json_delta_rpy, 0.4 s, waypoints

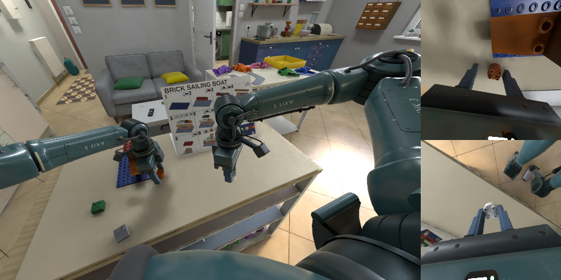R 347 -201 130, -8 -7 -99, -68 73 0, 29. L 512 8 34, -5 -11 -99, 94 -33 -1, 54. Base. Head -23 40. Camera 108 -33 505, 70 -30 -64, -39 -92 0

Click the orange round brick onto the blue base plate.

{"right": {"grip": 0.00}, "left": {"position": {"x": 0.0, "y": -0.1, "z": 0.5}, "rotation": {"roll": 0.0, "pitch": 0.0, "yaw": 0.8}, "grip": 0.00}, "base": {"forward": 0.0, "left": 0.2, "turn_left": 0.0}}
